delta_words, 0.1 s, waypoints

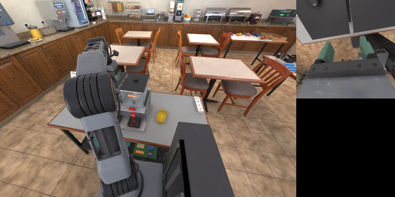R -217 344 558, 4 98 20, 98 0 -19, 70. Base. Head -83 43. Camera 1529, 0 68 73, 100 0 0

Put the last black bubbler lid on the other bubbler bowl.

done
